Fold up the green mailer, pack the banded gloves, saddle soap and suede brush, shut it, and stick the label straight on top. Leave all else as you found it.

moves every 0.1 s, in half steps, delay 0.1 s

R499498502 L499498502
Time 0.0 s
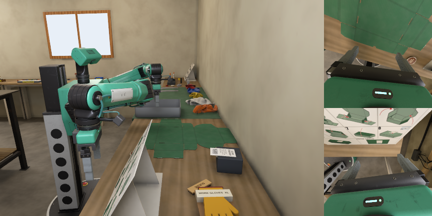C516 R448587394500600500511500401110e475546481 L490589584500600500511500401110e466546673

R499496502 L499496502
R499488502e500494500 L496490501e501494498
R496480501e500484500 L496482501e501484498
R496472501e502476500 L496472501e501476498
R497466503e502470500 L499466502e501470498
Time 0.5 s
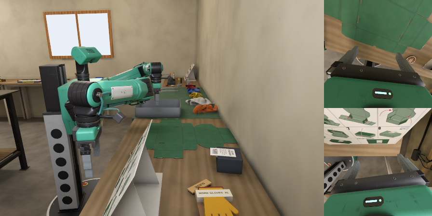C516 R448584394500600500511500401110e475544481 L490586584500600500511500401110e466544673

R499458502e502464501 L499460502e501464498
R499450502e500458500 L499452502e501458498
R498444500e500454500 L496444501e499454496
R496450501e500458500 L496450501e501458496
R497454503e500462500 L499456502e501460498
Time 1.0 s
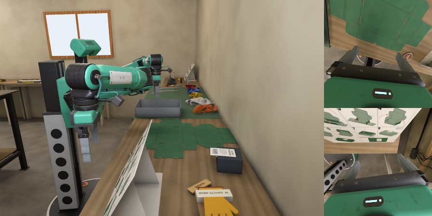C516 R448571394500600500511500401110e475533481 L490573584500600499511499401110e466532673

R499460502e502464501 L499462502e501464498
R499460502e502462501 L499460502e501464498
R499456502e502462501 L497458503e501462498
R497454503e500460500 L497454503e501460498
R496458501e500462500 L496458501e501462498
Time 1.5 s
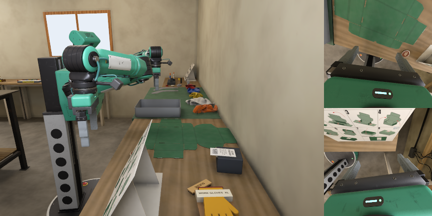C516 R448560394500600500511500401110e475522481 L490562584500600500511500401110e466521673

R498460500e502464500 L498462500e501464498
R499458502e502464500 L499458502e501462498
R499456502e502462501 L499458502e501462498
R497454503e500460502 L497456503e501460498
R497456503e502462501 L497458503e501462498
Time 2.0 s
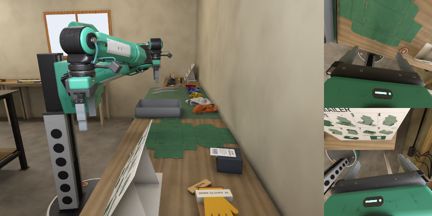C516 R448547394500600500511500401110e474508481 L490550584500600500511500401110e466508673

R497456503e502462500 L496456501e501460498
R498456500e500460500 L498456500e501460498
R498458500e500462500 L499460502e501462498
R497462503e502466501 L497462503e501466498
R497460503e502466501 L497460503e501464498
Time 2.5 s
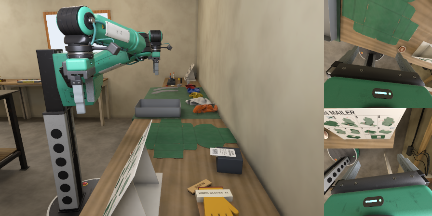C516 R448537394500600500511500401110e474499481 L490540584500600500511500401110e466498673

R497458503e502464501 L497458503e501462498
R497458503e502462500 L497460503e501462498
R497458503e502462501 L496460501e501462498
R499456502e500460500 L498456500e501462498
R498456500e500462500 L499458502e501462498
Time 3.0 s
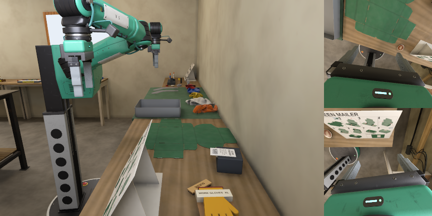C516 R448527394500600500511500401110e475488481 L490529584500600500511500401110e466488673

R496458501e502464500 L497458503e501462498
R497458503e502464501 L497458503e501462498
R497462503e502464501 L497464503e503466497
R499468502e504468501 L497470503e504468499
R499478502e502478501 L499478502e503476497
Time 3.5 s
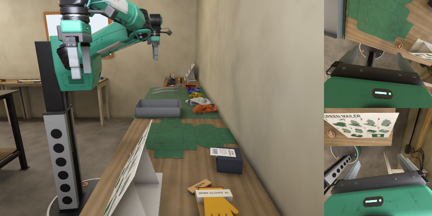C516 R448516394500600500511500401110e475477481 L490518584500600500511500401110e466477673

R497488503 L498488500e501490498
hold
hold
L497496503
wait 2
B502502497
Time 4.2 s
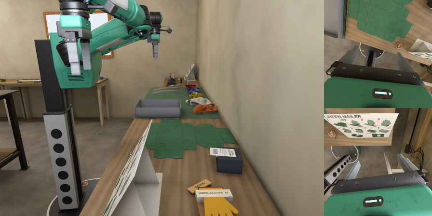C516 R448514394500600500511500401110e475474481 L490516584500600500511500401110e466473673

B511508486
R499496502 B524517470
B534524458
B537527454
B534524457
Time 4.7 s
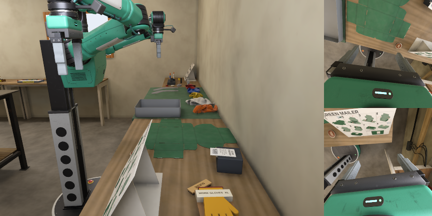C516 R440514395500600500503500400110e475474480 L497516581500600500503500400110e481473672

B525518468
B512508485
hold
hold
hold
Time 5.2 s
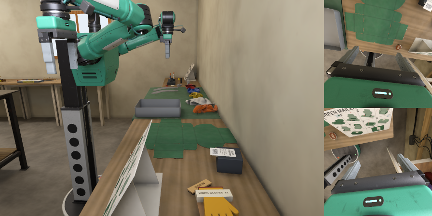C516 R433514398500600500494500400110e474474478 L508516578500600500493500400110e500473669

hold
hold
hold
hold
hold
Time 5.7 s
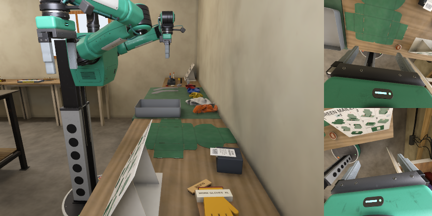C516 R434514398500600500494500400110e475474479 L508516578499600500494499400110e499473669

hold
hold
L499500503498500501500
L495502498495498504500
L485502491492494508500e502506499
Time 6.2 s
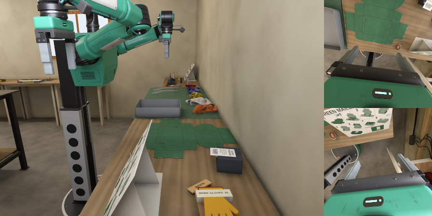C516 R433514398500600500494500400110e475474478 L507516577499600499493499400110e499473669

L478500484488492512500e501504502
L470500476483490516500e502508506
L463500470478486520500e503512507
L459496466476482526500e504518509
L456488460472478532500e505520511
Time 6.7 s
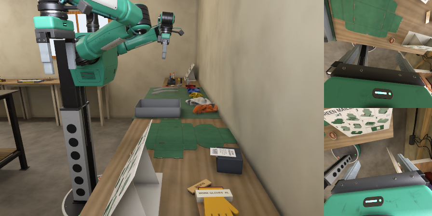C516 R433514398500600500494500400110e475474478 L501517571487598486503486401110e500475670

L451480454470474537500e504520514
L448472451468470542500e504522518
L449460448467464549500e505526515
L456446449468460557500e505528515
L463436451469458564500e504530518
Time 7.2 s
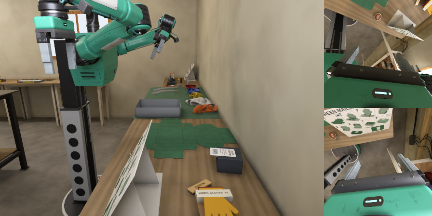C516 R433514398500600500494500400110e475474478 L489511558462580453538467414110e501480675

L477424451470454572500e504532518
L492414458473452577500e502532521
L513410464475450583500e502534521
L534410472478450590500e501536523
L556416482479450597500e501538522
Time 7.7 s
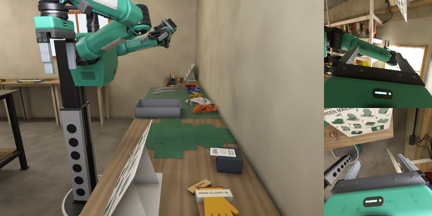C516 R433514398500600500494500400110e475474478 L486487544454525415588500452110e501488682

L577428492482448599500
L596446504486448604500
L610468517485450607500
L619494529488450608500
L622524540491450609500
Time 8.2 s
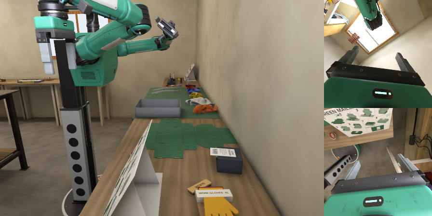C516 R433514398500600500494500400110e475474478 L508474543492487401569571485110e500496688

L618554551491450611500e493536525
Re503504501 L615584563493448610500e493542525
L607612576496448611500e491540526
L593638588494444612500e489538529
L575658602493440610500e487536525
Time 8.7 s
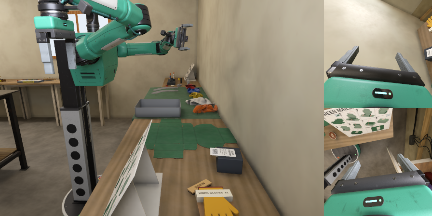C516 R433514398500600500494500400110e475474478 L541492558548503413476597490110e498505696

L557670615496436606500e485536526
L534676623497432604500e483538531
L511676630497428599500e482536530
L491664630501428591500e482532528
L473648623505430581500
